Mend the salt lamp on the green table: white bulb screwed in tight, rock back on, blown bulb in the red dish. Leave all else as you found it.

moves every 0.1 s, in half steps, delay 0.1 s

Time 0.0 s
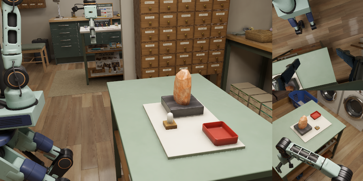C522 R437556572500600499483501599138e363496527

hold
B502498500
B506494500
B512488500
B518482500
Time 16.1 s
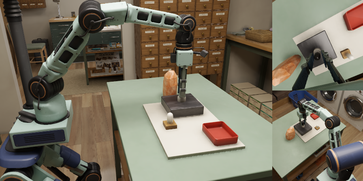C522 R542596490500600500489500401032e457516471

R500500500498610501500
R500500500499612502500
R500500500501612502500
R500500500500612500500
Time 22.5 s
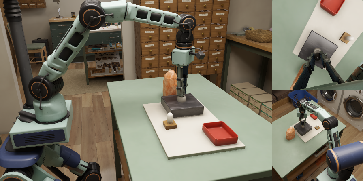C522 R542596491500600500453500412021e457515477

R498502499502420499500
R498502501502442499500
R498502501502456499500e505508474
R498500501502476501500
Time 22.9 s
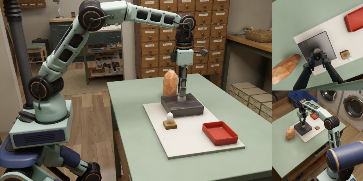C522 R542596491501600499506499400021e457515474

R498500501502492501500
hold
hold
R498500501500502500511
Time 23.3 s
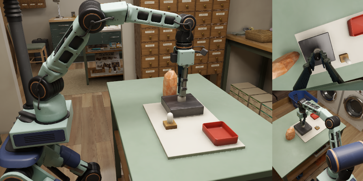C522 R542596491500600500514500401021e457516471

R498500501500510500500
R500500500502548501500
R500502500502590501500
R500502500501610502500
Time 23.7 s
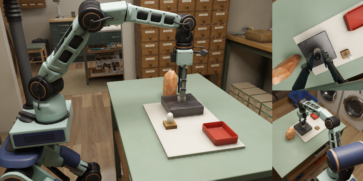C522 R542596491500600500489500401032e457516472

R500500500499610502500
R502500499498612501500
R500498500500612500500
R500498500500612500500
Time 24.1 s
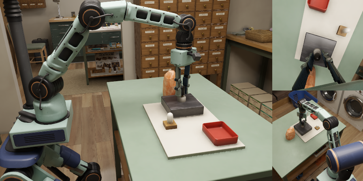C522 R542596491500600500419500441032e457515477

R500500500501612502500
R500502500499612502500
R500500500499608502500
R500500500500612500500
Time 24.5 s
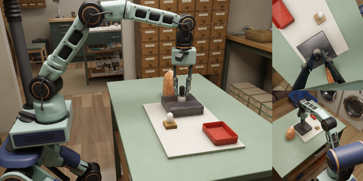C522 R542596490500600500402500520032e456514481

R500500500500612500500
R500500500500612500500
R500500500501610502500
R500500500501612502500
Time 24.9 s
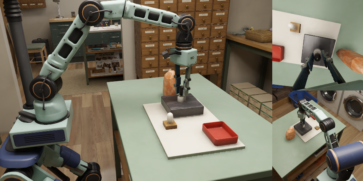C522 R542596491500600500449500586032e456513486

R500500500499612502500
R500500500498612501500
R500500500500612500500
R500498500500610500500
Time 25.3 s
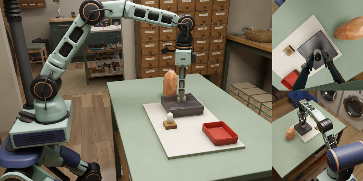C522 R542596491500600500531500595032e456514490

R500500500500610500500
R500500500500610500500
R500500500501610502500
R502500499501610502500
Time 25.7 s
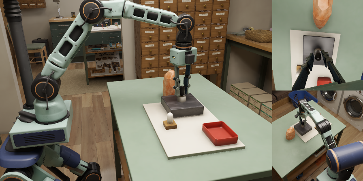C522 R542595491500600500591500541032e455514494

R502500499498610501500
R500500500498612501500
R498500501500608500500
R500500500500610500500
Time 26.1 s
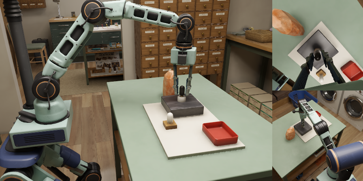C522 R542596491500600500592500461032e456515499

R500500500500612500500
R501500502500612500500
R500500500500606500500e502504514
R500500500500584500500
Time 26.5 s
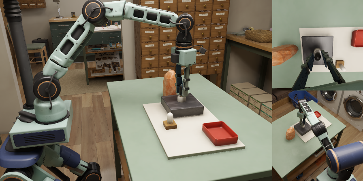C522 R542595491500600500532500405032e456516503

R500500500500558500500
R499500498498544501481e506514529
R500500500500526500500e507516533
R501500502500508500500
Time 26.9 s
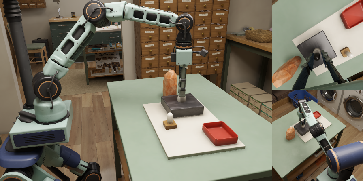C522 R542595490500600500489500401026e457517507

hold
R499500498500492500500
R499500498500454500500
R500500500500412500500
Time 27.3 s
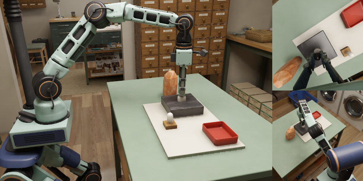C522 R542596491500600500494500400021e457518509

R500500500500392500500
R500500500500388500500
R500500500500388500500
R500500500500388500500
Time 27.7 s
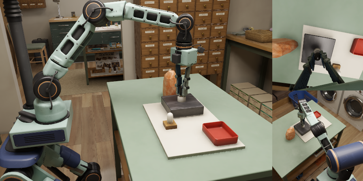C522 R542595491500600500568500426021e456517505

R500500500500390500500
R498500501500392500500
R498500501502392499500
R498500501502390499500
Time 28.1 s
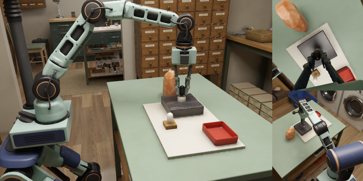C522 R542595490500600500600500500021e456515500

R498500501500390500500
R498500501500390500500
R496500501500390500500
R496500501500388500500
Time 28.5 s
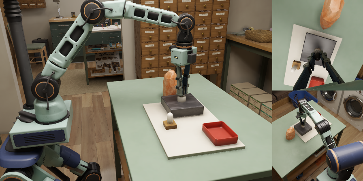C522 R543595490500600500567500574021e456514495

R496500501502388499500
R496500501501390502500
R496500499501388502500
R496500499501388502500
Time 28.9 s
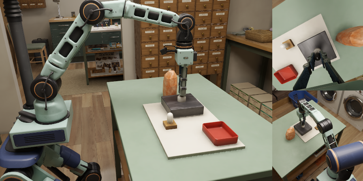C522 R543595491500600499491501600021e456514491

R496500499500388500500
R496500499500390500500
R496500499501390502500
R496500499500388500500
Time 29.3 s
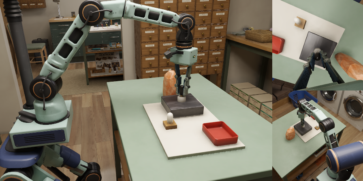C522 R543595491501600500419501559021e456513486

R496500499500390500500
R498500499500388500500
R498498499500388500500
R498498499500390500500
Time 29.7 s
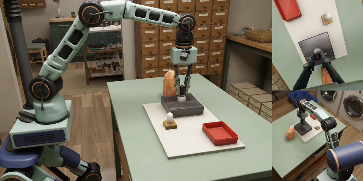C522 R542595491500600500402500479021e456514482

R498496499500390500500
R498496499500390500500
R498496499501388498500
R498494499502392499500
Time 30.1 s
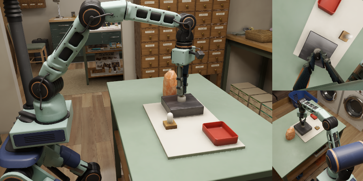C522 R542595491500600500450500413021e457515478

R498494499502420499500
R500498500502444499500
R500502500500456500500e503506482
R500502500500468500500e505508474
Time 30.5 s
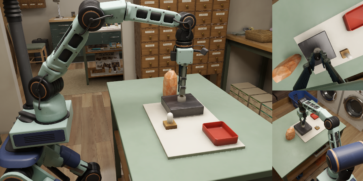C522 R542594491500600500503500400021e457515474

hold
R500500500500498500500
hold
hold
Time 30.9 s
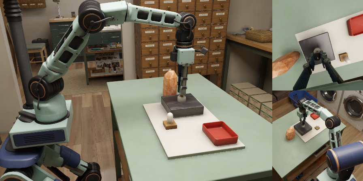C522 R542594491500600500513500401021e457516471

R502482493501502498500
R506456484500502494500e488494487
R515456456501506483500e468484469
R528484423503512468500e446472455
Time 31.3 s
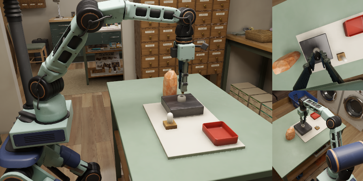C522 R543588488504600500512500401021e456515470

R535502403505516459500e432468451
R537508396502516456500e430472458
R538512393500518454500e436480458
R538514393500518454500e445490451
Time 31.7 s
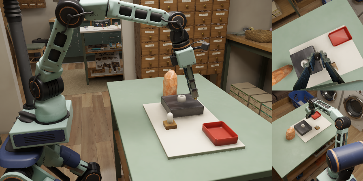C522 R551589467533594500501500400021e443510460

R539514395498518455500e454498447
R541514395495516454500e465504452
R538524412496514457500e483504478
R531540433496512466500
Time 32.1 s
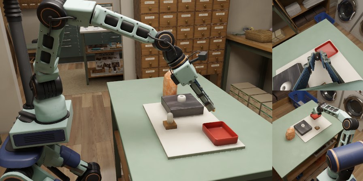C522 R559592445562578493489500401021e434509449

R527550449494510471500
R518552468496506478500
R507548490497502488500
R503548497498502492500e553500578
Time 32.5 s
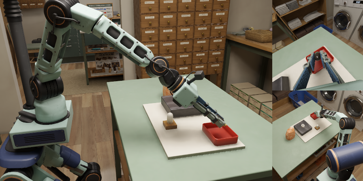C522 R564603435575565488483501401021e438509454

R504540499498502494500e549504571
R502532499e536508548
R501522496498500499500
R501510498
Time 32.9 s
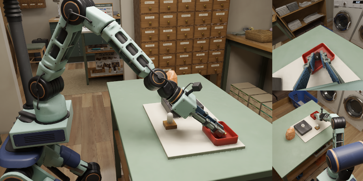C522 R565611435577562487483501401021e448510467

hold
hold
hold
R500500500500500500512
R500498500
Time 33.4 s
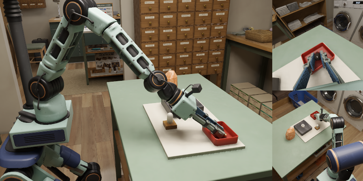C522 R565611435578562487483500401021e449511468

hold
R498496501501500502500
R499490502501500504500
R500484500502500508500
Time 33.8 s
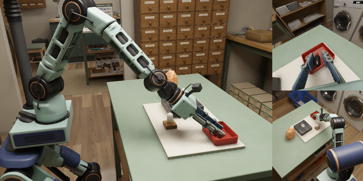C522 R565611435577563487483500401033e449511468

R501480502502500508500
R501472496502500506500
R502470499502500506503
R494460500503502512500
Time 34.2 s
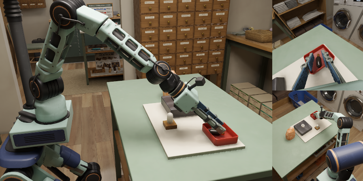C522 R565606435573567487483500401033e442511455

R481450514504500522500
R470446519506500529500
R449458533508502537500
R425478544511504545506
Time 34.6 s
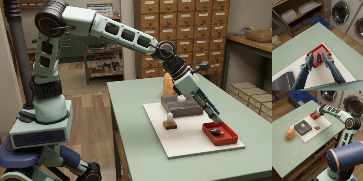C522 R559595437560579488481499402036e434514442

R411488552512504549500
R407494553512504551503
R408500551512504549500
R412504548512504549500
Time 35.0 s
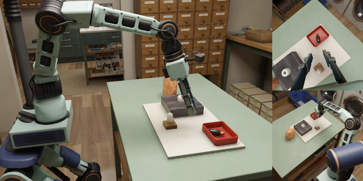C522 R540593447529596493477500403045e434513443

R426510540510504543500
R447516532509504533500
R470514519505502519500
R486508508
